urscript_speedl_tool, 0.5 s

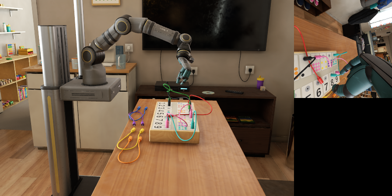R 153 260 1240, -41 90 -15, 35 1 -94, 15, tips 12 20 104, 13 59 105, 5 36 62. Base. Camera 465, 0 26 97, 100 0 0

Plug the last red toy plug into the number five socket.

speedl(in_tool([0.026, 0.063, 0.153, 0.07, -0.03, 0.16]), a=5)
rq_move(205)
set_thumb([0.000, 0.000, 0.000])
set_index([0.000, 0.000, 0.000])
set_middle([0.000, 0.000, 0.000])
set_base([0.000, 0.000, 0.000])
